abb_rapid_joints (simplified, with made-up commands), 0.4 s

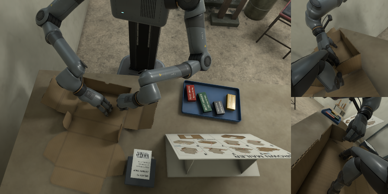R joints 35 51 -43 107 81 -60 -33, 536 -97 15, 3 4 -100, 20 98 4, 96, tips 17 -14 122, 29 107 123, 6 108 124, -18 107 121. L joints 32 32 -31 106 69 -81 -34, 523 40 45, 0 -1 -100, -9 100 -1, 0, tips 18 -33 107, 24 -50 107, 6 -45 63, -14 -43 56. Torso joints 581. Base. Camera 870 168 921, -43 -5 -90, -21 98 5
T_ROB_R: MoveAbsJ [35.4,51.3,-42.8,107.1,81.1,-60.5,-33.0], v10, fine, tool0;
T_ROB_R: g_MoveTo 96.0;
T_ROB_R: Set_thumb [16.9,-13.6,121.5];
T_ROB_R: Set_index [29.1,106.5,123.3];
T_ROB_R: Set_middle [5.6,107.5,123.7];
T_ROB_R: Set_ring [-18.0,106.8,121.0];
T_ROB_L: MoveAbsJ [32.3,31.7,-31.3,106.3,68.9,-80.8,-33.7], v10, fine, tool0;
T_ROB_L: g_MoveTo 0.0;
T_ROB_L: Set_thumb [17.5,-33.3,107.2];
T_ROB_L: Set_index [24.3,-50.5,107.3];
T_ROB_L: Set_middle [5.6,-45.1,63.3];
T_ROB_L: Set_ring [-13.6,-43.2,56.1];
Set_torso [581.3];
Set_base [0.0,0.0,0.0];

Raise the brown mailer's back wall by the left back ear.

T_ROB_R: MoveAbsJ [34.7,50.2,-43.6,104.8,81.9,-59.8,-34.9], v30, fine, tool0;
T_ROB_R: g_MoveTo 90.0;
T_ROB_R: Set_thumb [18.8,0.1,124.6];
T_ROB_R: Set_index [29.4,106.5,123.4];
T_ROB_R: Set_middle [5.6,106.0,125.4];
T_ROB_R: Set_ring [-18.2,106.9,120.9];
T_ROB_L: MoveAbsJ [32.8,31.4,-31.4,105.2,69.2,-80.8,-34.2], v20, fine, tool0;
T_ROB_L: g_MoveTo 14.9;
T_ROB_L: Set_thumb [17.5,-21.2,107.7];
T_ROB_L: Set_index [25.9,-68.2,108.7];
T_ROB_L: Set_middle [5.6,-44.6,68.9];
T_ROB_L: Set_ring [-13.6,-42.2,61.1];
Set_torso [580.1];
